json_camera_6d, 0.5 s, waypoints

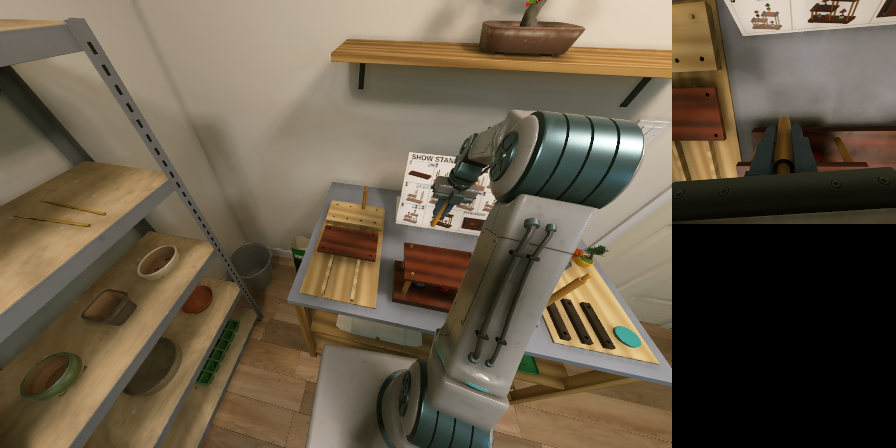R 336 -38 725, -8 64 76, 98 19 -5, 15. Base. Camera 721, 0 -69 -73
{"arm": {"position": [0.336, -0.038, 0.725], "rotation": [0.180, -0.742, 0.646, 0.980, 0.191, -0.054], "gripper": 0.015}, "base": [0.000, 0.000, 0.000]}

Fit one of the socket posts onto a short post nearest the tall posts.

{"arm": {"position": [0.406, 0.017, 0.630], "rotation": [0.490, -0.680, 0.545, 0.871, 0.374, -0.318], "gripper": 0.000}, "base": [0.000, 0.000, 0.001]}
